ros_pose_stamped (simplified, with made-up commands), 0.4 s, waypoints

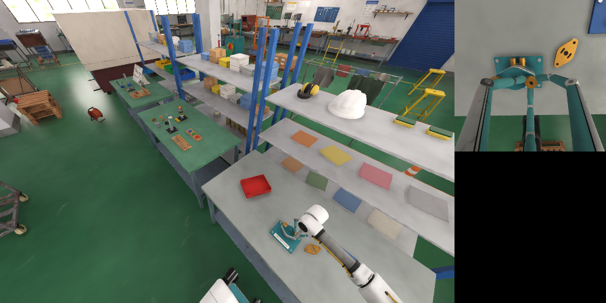R 544 -36 968, 0 0 -100, -57 -82 0, 24, tips 0 -17 199, 18 9 199, -15 9 199. Base. Camera 38 52 1987, 50 50 -71, 71 -71 0
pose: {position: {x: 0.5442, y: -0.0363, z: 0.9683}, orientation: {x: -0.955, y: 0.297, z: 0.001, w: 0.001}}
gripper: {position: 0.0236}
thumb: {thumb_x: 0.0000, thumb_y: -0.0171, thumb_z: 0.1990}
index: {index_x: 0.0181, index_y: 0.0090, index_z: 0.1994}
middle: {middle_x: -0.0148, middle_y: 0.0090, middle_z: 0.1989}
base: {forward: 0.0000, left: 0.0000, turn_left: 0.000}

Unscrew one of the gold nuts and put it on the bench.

pose: {position: {x: 0.5437, y: -0.0365, z: 0.9686}, orientation: {x: -0.775, y: 0.631, z: -0.002, w: 0.000}}
gripper: {position: 0.0300}
thumb: {thumb_x: 0.0000, thumb_y: -0.0201, thumb_z: 0.1992}
index: {index_x: 0.0215, index_y: 0.0099, index_z: 0.1995}
middle: {middle_x: -0.0177, middle_y: 0.0111, middle_z: 0.1989}
base: {forward: 0.0000, left: -0.0001, turn_left: 0.000}
